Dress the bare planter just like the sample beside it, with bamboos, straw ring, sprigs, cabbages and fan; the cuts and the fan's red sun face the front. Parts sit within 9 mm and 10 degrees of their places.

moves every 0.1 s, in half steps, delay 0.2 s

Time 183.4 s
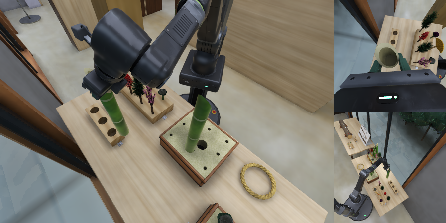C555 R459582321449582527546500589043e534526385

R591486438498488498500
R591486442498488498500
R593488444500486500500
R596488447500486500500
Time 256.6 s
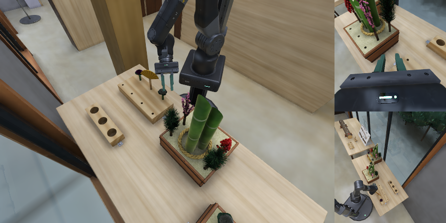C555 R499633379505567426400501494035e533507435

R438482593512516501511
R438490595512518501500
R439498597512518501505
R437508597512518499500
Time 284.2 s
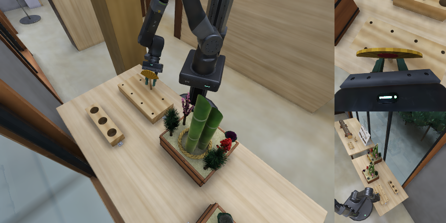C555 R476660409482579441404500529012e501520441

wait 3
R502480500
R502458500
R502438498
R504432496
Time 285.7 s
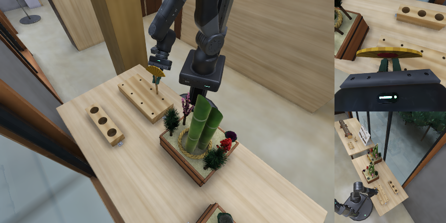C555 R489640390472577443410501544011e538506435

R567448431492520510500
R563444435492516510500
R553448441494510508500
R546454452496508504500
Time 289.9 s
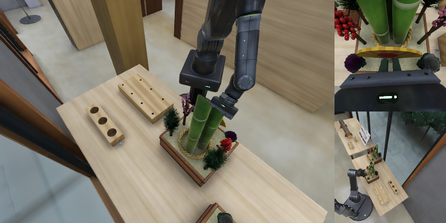C555 R549649332458579454426500568011e564516395

hold
hold
hold
hold
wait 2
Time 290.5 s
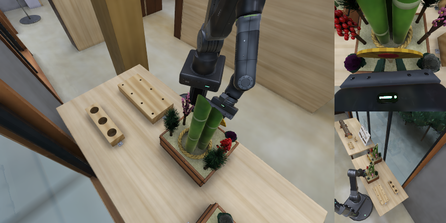C555 R549649332458579455426500568028e564516395

hold
hold
R500496502
R506484510
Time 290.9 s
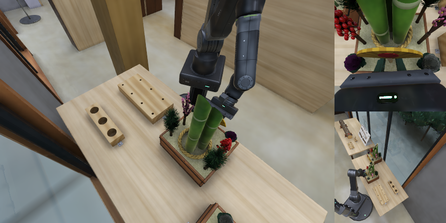C555 R549649332458579455426500568028e564516395

R515470517
R523452527
R530440535500500500527
R532434539
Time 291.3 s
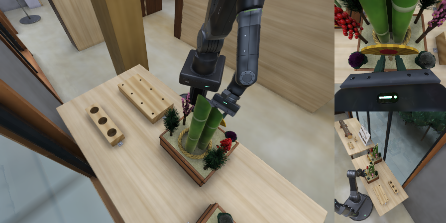C555 R552643335458579454426500567028e564512402

R532432537500500500538
R530432535
R528436533
R519450525
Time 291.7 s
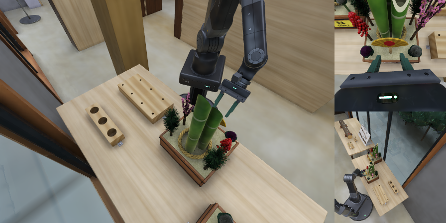C555 R559629343458578454426500568066e564506421

R513466515
R506484506
hold
R500500500
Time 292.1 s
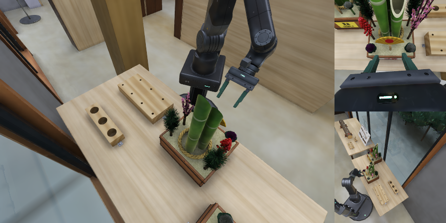C555 R562621347458578454426500568066e563504431

hold
hold
hold
hold
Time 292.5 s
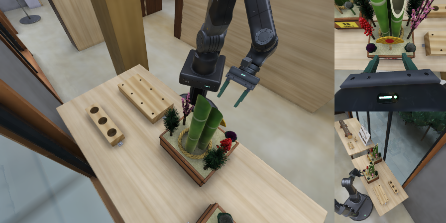C555 R563621347458579455426500568066e563504431

hold
hold
hold
hold
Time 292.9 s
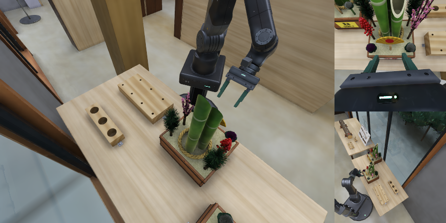C555 R563621347458579455426500568066e563504431

done
